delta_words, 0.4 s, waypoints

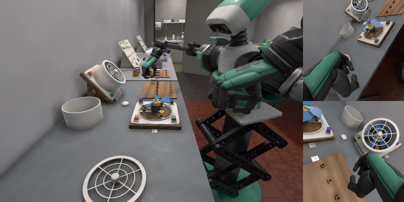R -16 296 941, 5 100 -1, -88 4 -48, 4, tips 18 33 107, 18 61 107, 6 43 74, -10 40 66, -21 39 60. L 183 189 320, 0 100 0, 87 0 -49, 4, tips 17 -33 106, 18 -60 108, 7 -43 74, -10 -40 66, -21 -39 60. Camera 1237, -1 43 90, 100 1 0

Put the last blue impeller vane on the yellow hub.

R right 24 down 6 away 81 ccw 30 tipleft 2 open 1t500500500i500499501m500500500l501500499 L right 0 tipaway 0 open 1t500500500i500500500m500500500r500500500l499500499
